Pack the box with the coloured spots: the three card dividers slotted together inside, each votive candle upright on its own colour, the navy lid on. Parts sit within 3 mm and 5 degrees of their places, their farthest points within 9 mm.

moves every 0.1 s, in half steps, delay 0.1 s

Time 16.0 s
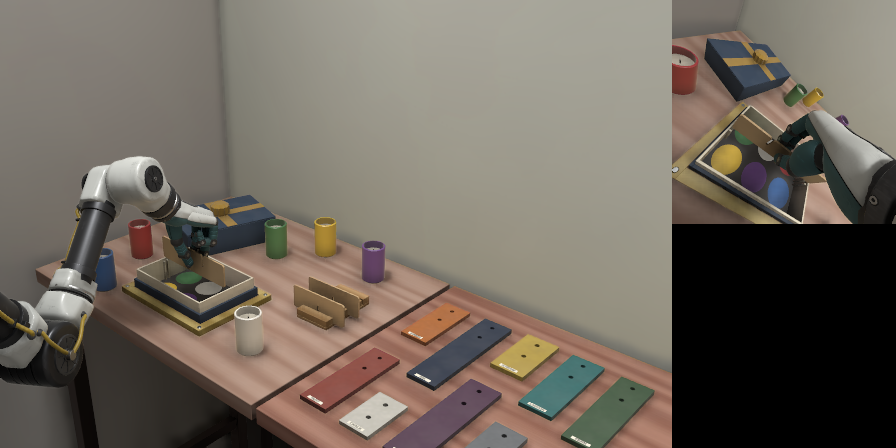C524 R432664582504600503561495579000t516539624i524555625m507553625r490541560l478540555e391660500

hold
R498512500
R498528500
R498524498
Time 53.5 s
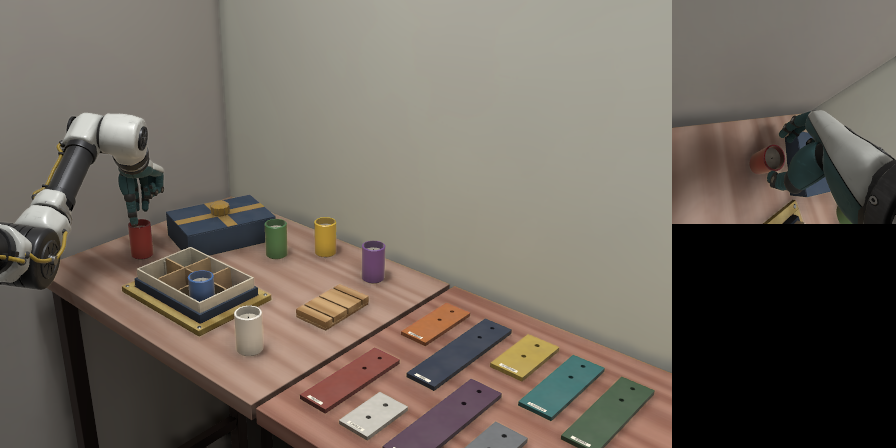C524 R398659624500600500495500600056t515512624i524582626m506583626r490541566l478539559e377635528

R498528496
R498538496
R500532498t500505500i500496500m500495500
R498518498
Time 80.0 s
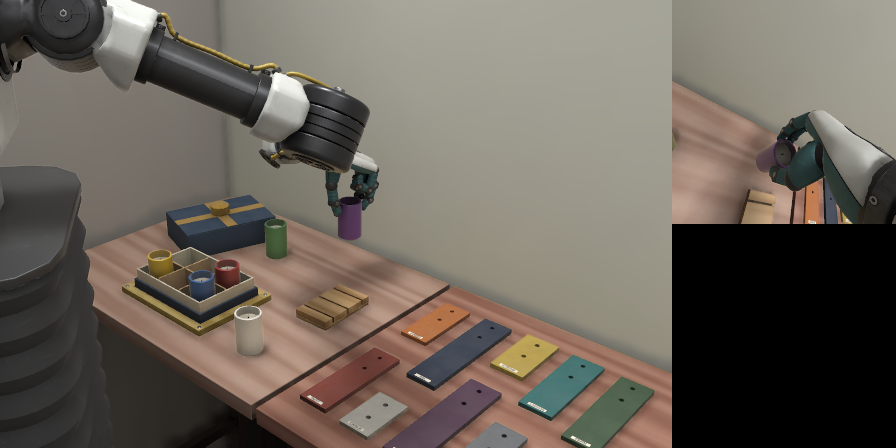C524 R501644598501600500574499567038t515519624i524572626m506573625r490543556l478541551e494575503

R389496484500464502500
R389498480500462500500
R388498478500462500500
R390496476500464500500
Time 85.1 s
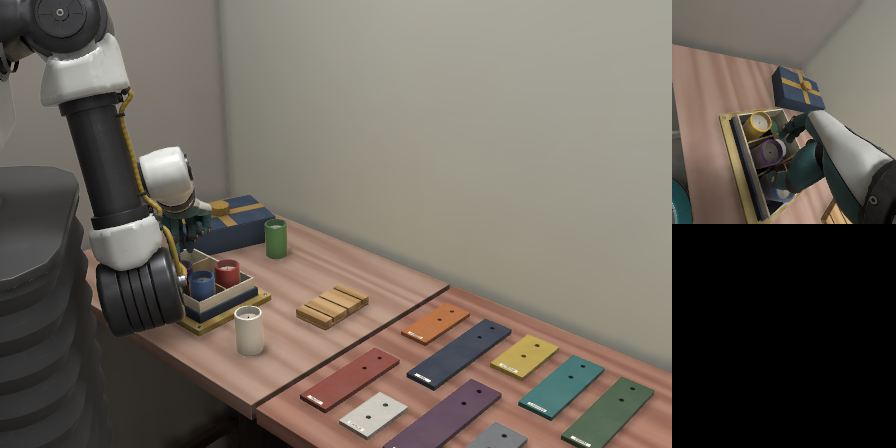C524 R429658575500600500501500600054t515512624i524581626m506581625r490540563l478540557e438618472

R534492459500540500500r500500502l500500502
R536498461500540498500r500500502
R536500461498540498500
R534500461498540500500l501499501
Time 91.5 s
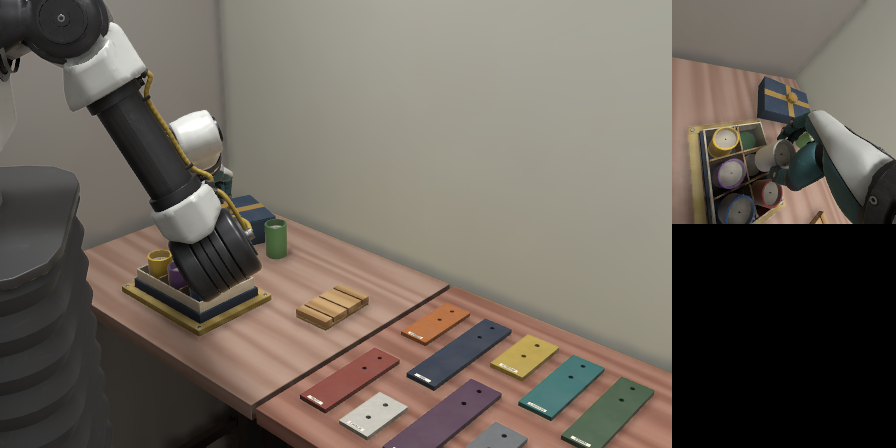C524 R437648588501600500494500600038t515519624i524572625m506573625r490543556l478541551e459613488

R494554501498500496500
R496562500
R498560500
R498548500
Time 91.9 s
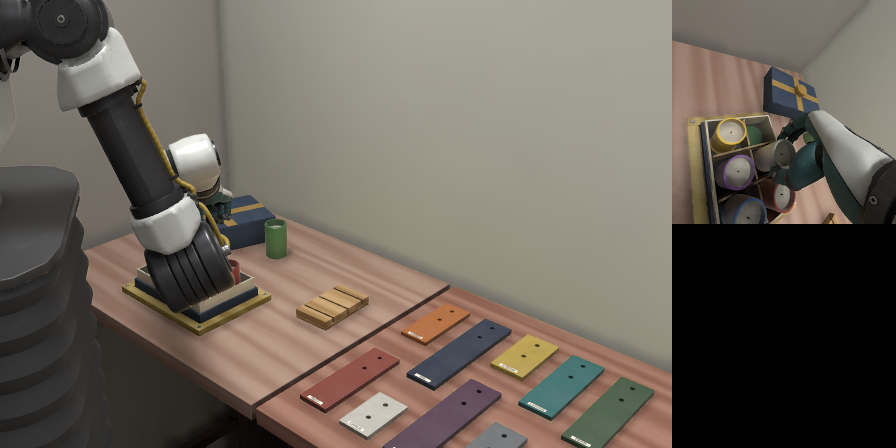C524 R437660588503600499494502600038t515519624i524572625m506573625r490543556l478541551e451617486

R498532500
R498520500
hold
hold
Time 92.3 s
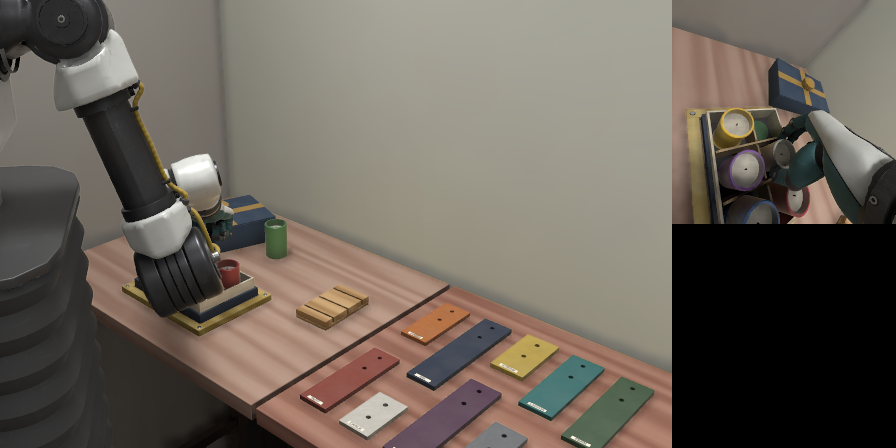C524 R437667588503600499494501600038t515519624i524572625m506573625r490543556l478541551e447618485

hold
Rt500507499i500496499m500496499
Rt500499500i500499500m500499500
Rt500498500i500502500m500502500
Rt500497500i500505500m500505500
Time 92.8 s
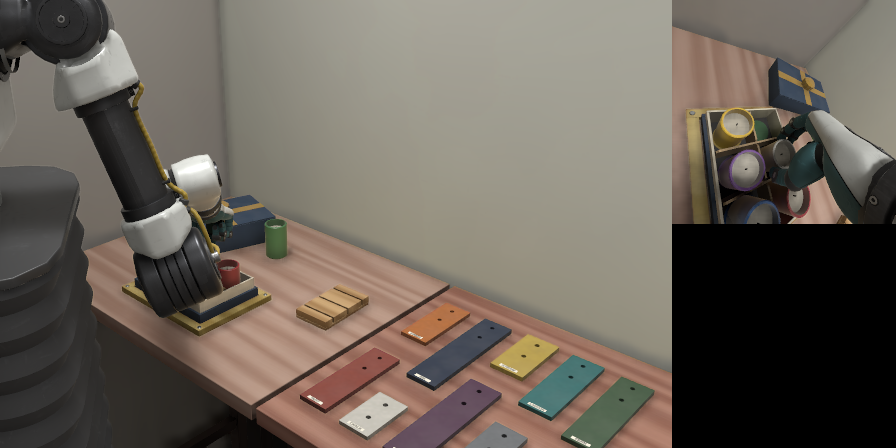C524 R437667588503600499494501600040t515518624i524572625m506573625r490543556l478541551e447618485

Rt500496500i500507500m500507500r500499502l500499501
Rm500505500r500498506l501498505
Rt500499500r500499504l500499504
R498486502r500497504l500499503
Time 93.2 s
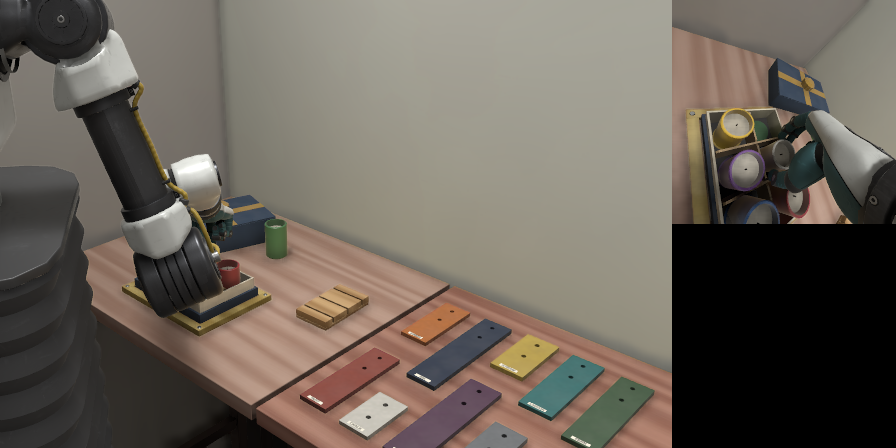C524 R437666588503600499494501600050t515514624i524579625m506579625r490542558l478540552e447618485

R500466502500500502500r500498504l500499504
R514448517502500502500t500498500i500503500m500502500
R534442543502500504500l501500503
R552454567m500502500r500501502
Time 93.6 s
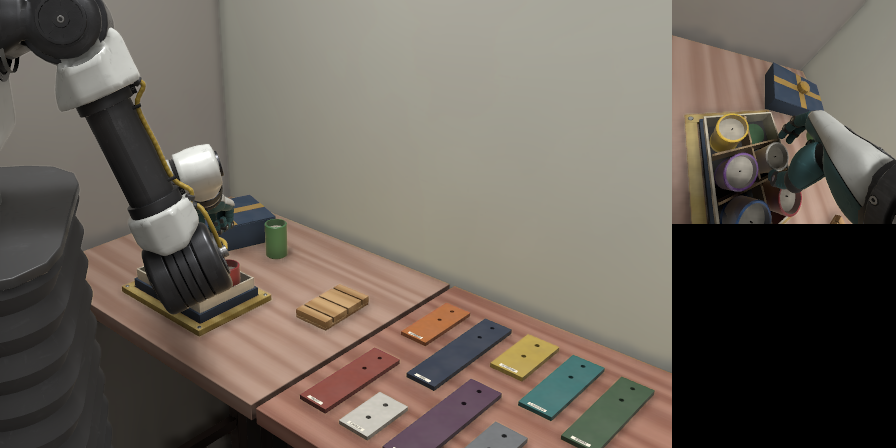C524 R438661589502600499494501600052t515514624i524580625m506580625r490539564l478539558e452617487

R565476582
R568492587l500500501
R570498589502502500500
R568498587r500500501
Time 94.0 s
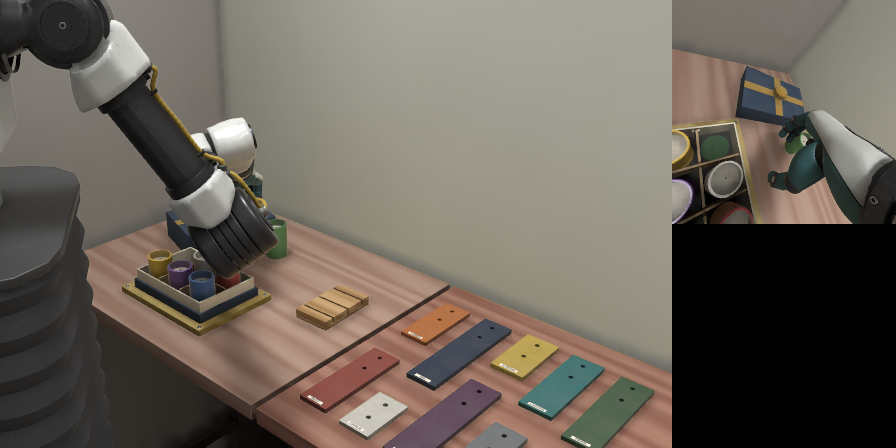C524 R449655603500600499494501600055t514512624i524582625m506582625r490540565l479539559e464610502

R568498587
R558504572
R534520543
R514526519
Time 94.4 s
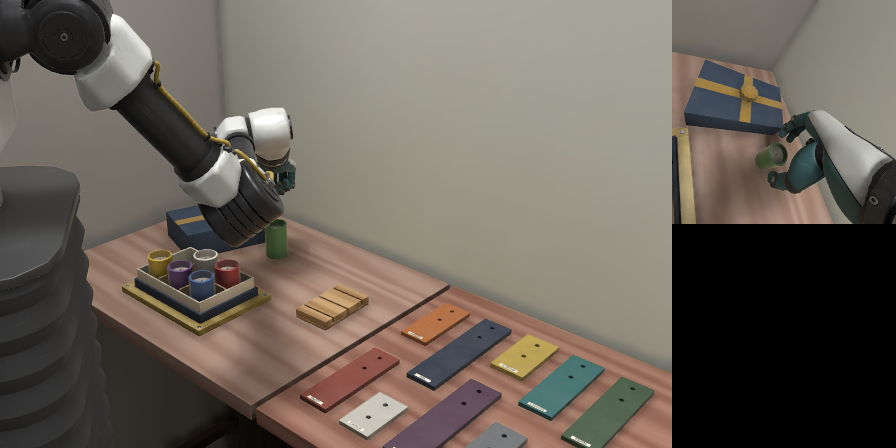C524 R465656622500600500495500600055t515512624i524582625m506582625r490540566l478539560e464607518

hold
hold
hold
hold
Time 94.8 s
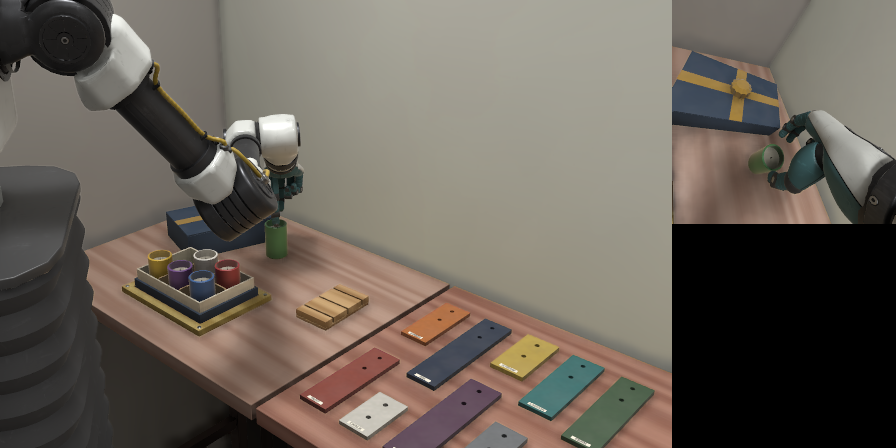C524 R467659625500600500495500600055t515512624i524582625m506582625r490540566l478539560e461608521

hold
R498496498
R498496496
hold
hold
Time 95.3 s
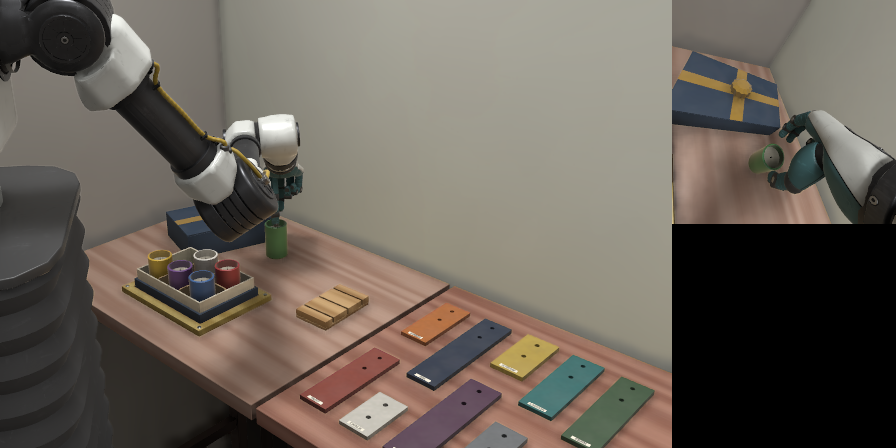C524 R467659625500600500495500600055t515512624i524582625m506582625r490540566l478539560e462608521

hold
R496512500
R494528499
R494536499
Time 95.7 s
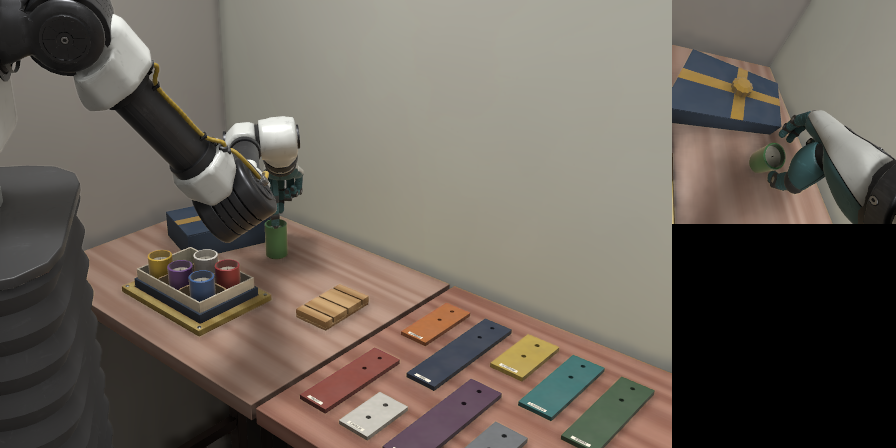C524 R467661625500600500495500600055t515512624i524582625m506582625r490540566l478539560e461608521

R498532498t500505500i499495500m500495500
R498520498
R498506500t500505500i500495500m500495500
R498498500t500504500i500495500m500495500
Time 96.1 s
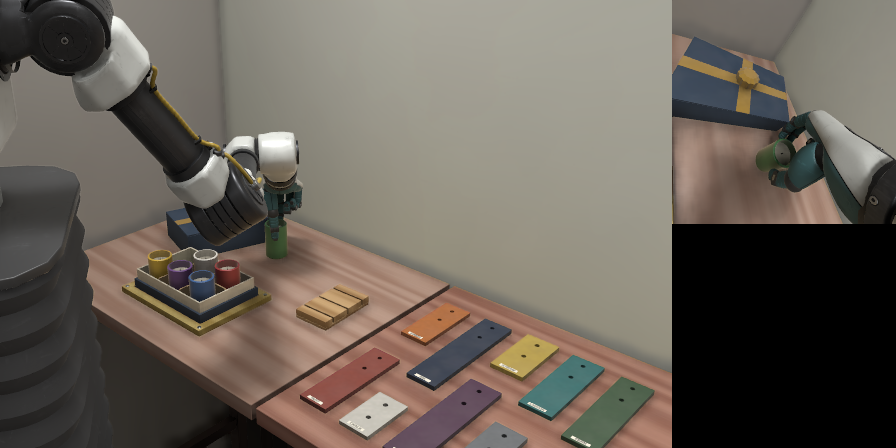C524 R466667625500600500495500600047t515516624i523578625m506578625r490540566l478539560e458610521

Rt500504500i500495500m500495500
Rt500504500i500495500m500495500
Rt500499500i500498500m500501500
Rt501505499m500498499r500500499
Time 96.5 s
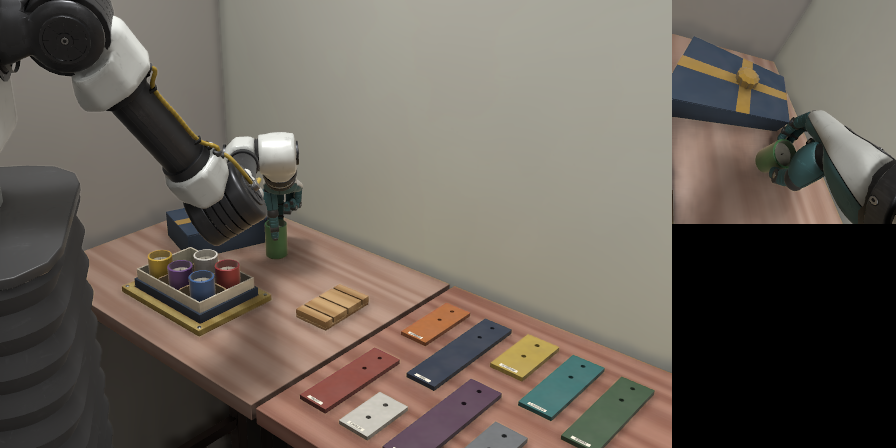C524 R466667625500600500495500600041t515518625i524573625m506574626r490540566l478539560e458610522

Rt501511498i499496499m500495498r500500497l501500497
R498494498t501515497i499494499m500493498
R498482498r500500497
R498460500t501514498i500493499m500492499r500500497l501500497
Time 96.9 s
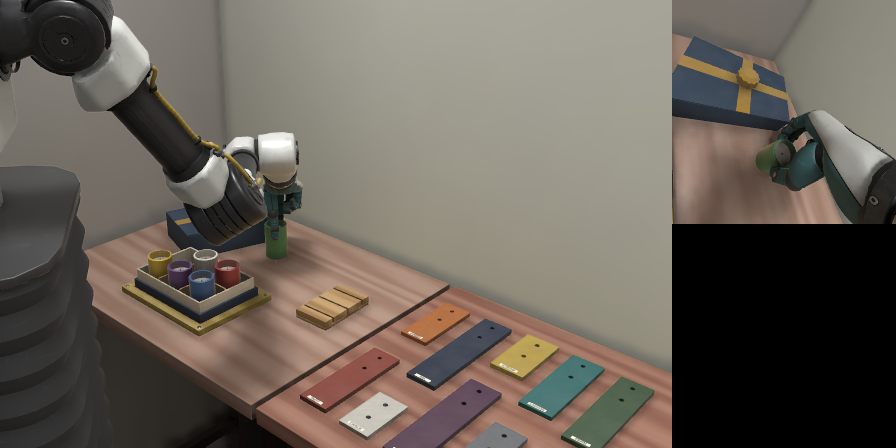C524 R466667625500600500495500600039t515520624i523573625m506574625r490540563l479539557e458610521

R498430500r500500497
R496402498m500492498r500500497l500500498
R479398486r500500497l500500498
R451416467
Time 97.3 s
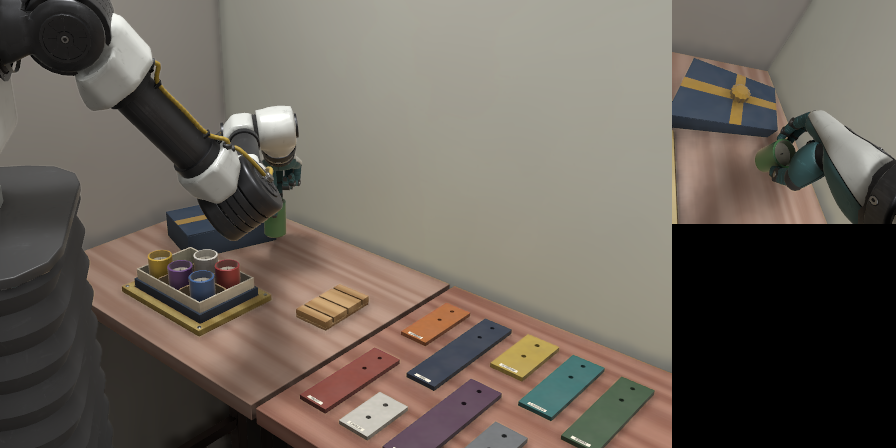C524 R466655625500600500495500600038t515520624i524572625m506573626r490540560l479539555e463607520

R424446451r500501498l500501498
R409474442
R401492437
R401498437r499501499l500501499
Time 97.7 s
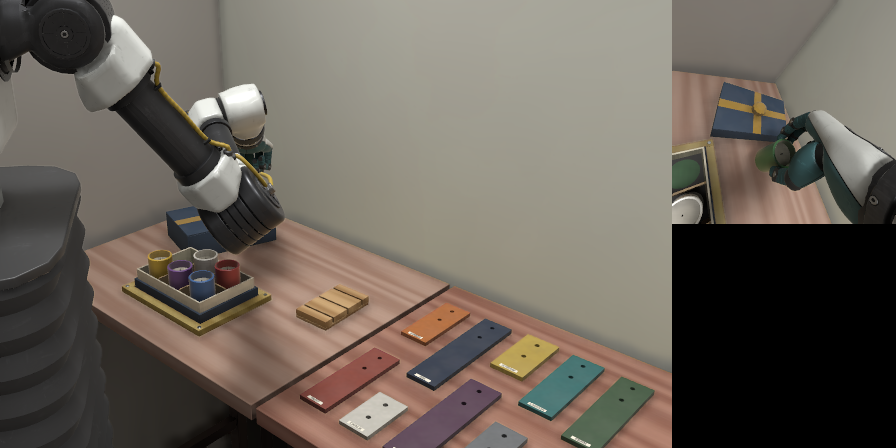C524 R450643614500600501495499600038t515519624i524572625m506573625r491540558l479540552e464608513

R403498437
R405496439
R420504449t501515497r500502499l500501499
R447518467
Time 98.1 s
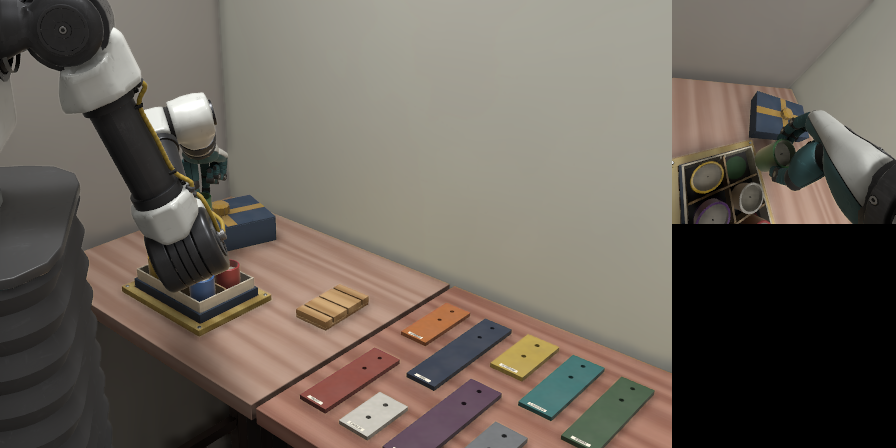C524 R431644601500600501495499600038t515519624i524572625m506573625r490541557l478541551e447619503

R472522481498498500500
hold
R498500500
hold
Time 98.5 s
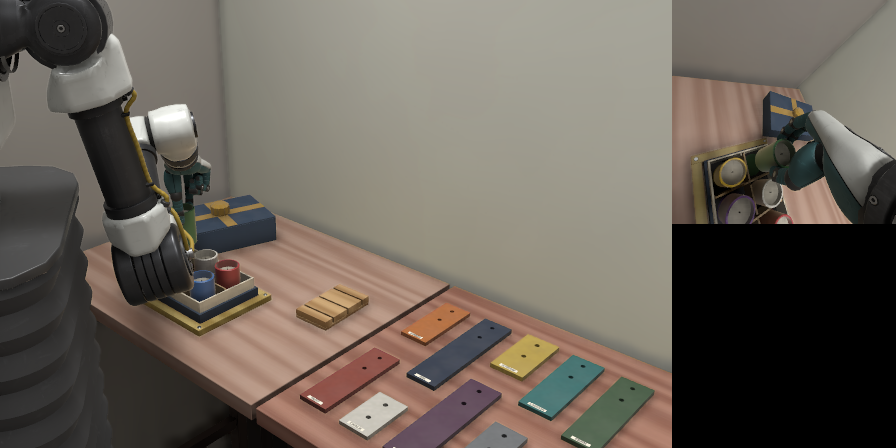C524 R426647598500600500495500600038t515520624i524572625m506573625r490543556l478542551e436622498

hold
hold
hold
R498494502
hold
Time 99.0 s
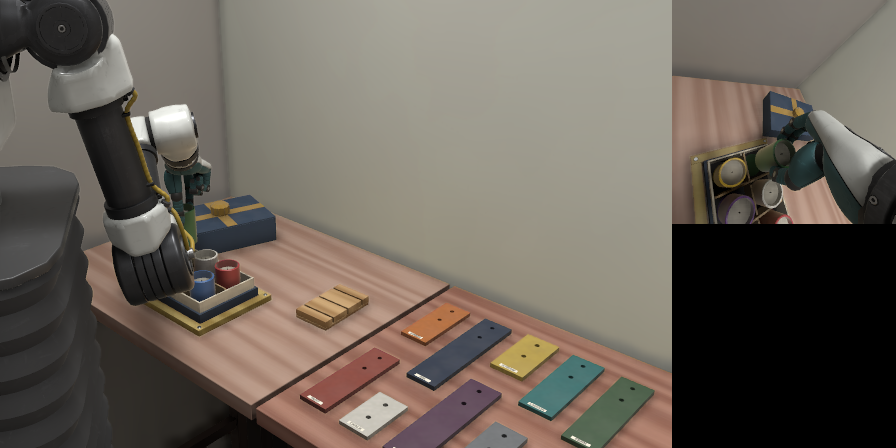C524 R426647598500600500495500600038t515520624i524572625m506573625r490543556l478542551e436622498

R498496502
hold
hold
hold
R498514498
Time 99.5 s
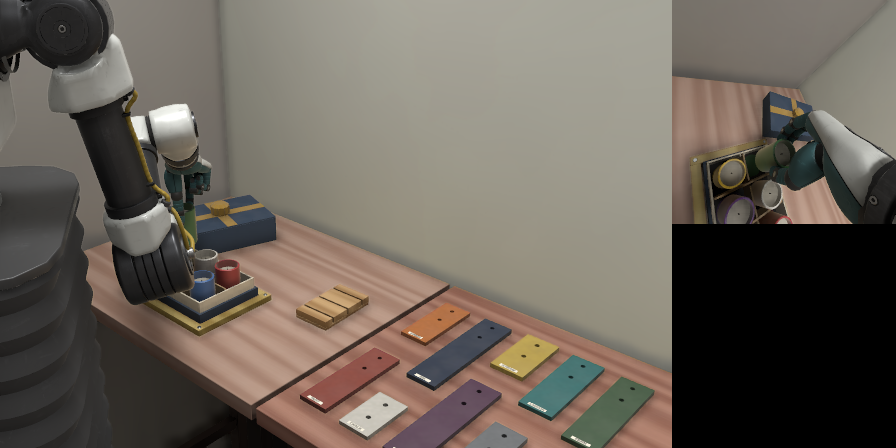C524 R426647598500600500495500600038t515520624i524572625m506573625r490543556l478542551e436622498

R498534498498500498500
R498554498
R496562500
R498560500
